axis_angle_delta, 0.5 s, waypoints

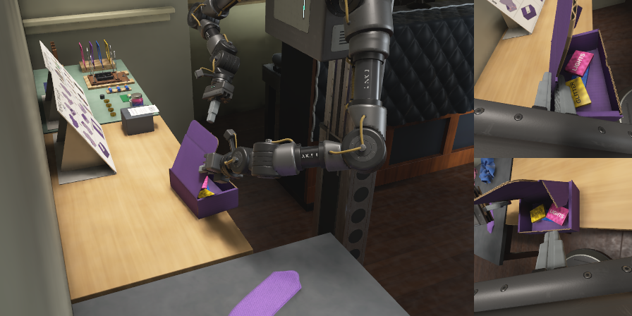R 340 -142 976, 49 53 -69, 31 -85 -43, 0. L 443 86 923, 31 -82 -48, -86 -3 -51, 8. Base. Camera 832 1291 1650, -33 -81 -48, -92 38 -1

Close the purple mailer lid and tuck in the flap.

right position: 0.4 8.6 3.8; rotation: 0.30 0.93 0.21 4.9
left position: -2.4 0.1 -2.6; rotation: 0.02 -1.00 -0.01 21.6; gripper: 0.8
base: 0.0 0.0 0.0
